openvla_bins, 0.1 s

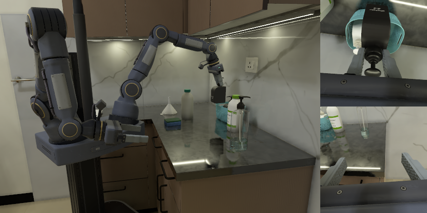R -67 93 733, 94 12 33, 30 21 -93, 101. L 367 -144 1318, 36 89 29, -24 -21 95, 32. Base. Camera 411, -3 -97 -22

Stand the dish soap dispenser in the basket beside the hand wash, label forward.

128 128 128 128 128 128 233 128 127 131 128 128 128 0 128 128 128
